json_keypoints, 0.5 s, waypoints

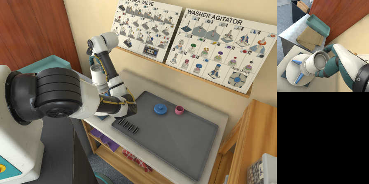R 469 -282 309, 0 0 -100, 83 55 0, 79, tips 14 1 124, 24 94 125, 7 95 125, -10 43 56, -22 42 51. Base. Camera -299 -286 820, 70 -22 -68, -27 -96 3
{"arm": {"points": [470.1, -282.4, 429.0, 428.2, -309.1, 309.0, 510.8, -254.4, 308.9], "thumb": [14.0, 0.7, 124.4], "index": [24.4, 94.4, 125.5], "middle": [7.0, 95.0, 124.9], "ring": [-10.3, 42.9, 56.2], "little": [-22.1, 41.5, 51.0]}, "base": [0.0, 0.0, 0.000]}

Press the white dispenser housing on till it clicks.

{"arm": {"points": [470.0, -283.2, 433.0, 434.6, -305.8, 313.0, 504.7, -259.2, 313.0], "thumb": [17.8, 49.7, 115.4], "index": [21.5, 67.4, 124.5], "middle": [6.8, 69.2, 121.1], "ring": [-10.7, 42.4, 56.0], "little": [-21.5, 41.7, 51.4]}, "base": [0.0, -0.1, 0.000]}
